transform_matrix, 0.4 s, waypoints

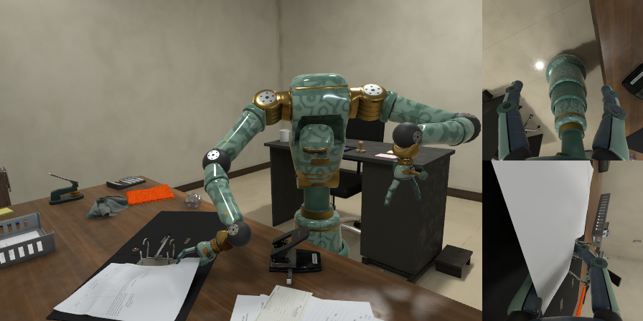R 408 -406 784, 5 -88 -47, 2 -46 89, 0, tips 0 7 94, 0 11 98. L 314 181 913, 0 0 -100, 34 -94 0, 83, tips 0 50 96, 0 -49 97. Camera 1182 -169 1241, -97 -8 -23, -7 100 -6
right matrix: 0.998 0.022 0.054 0.408 0.058 -0.465 -0.884 -0.406 0.006 0.885 -0.465 0.784; gripper: 0.000; thumb: 0.000 0.007 0.094; index: 0.000 0.011 0.098
left matrix: 0.940 0.341 -0.001 0.314 0.341 -0.940 -0.002 0.181 -0.002 0.001 -1.000 0.913; gripper: 0.083; thumb: 0.000 0.050 0.096; index: 0.000 -0.049 0.097

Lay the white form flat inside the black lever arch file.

right matrix: 0.993 0.054 0.109 0.405 0.122 -0.465 -0.877 -0.407 0.004 0.884 -0.468 0.775; thumb: 0.000 0.031 0.066; index: 0.000 -0.033 0.047
left matrix: 0.940 0.341 -0.001 0.314 0.341 -0.940 -0.001 0.181 -0.001 0.000 -1.000 0.913
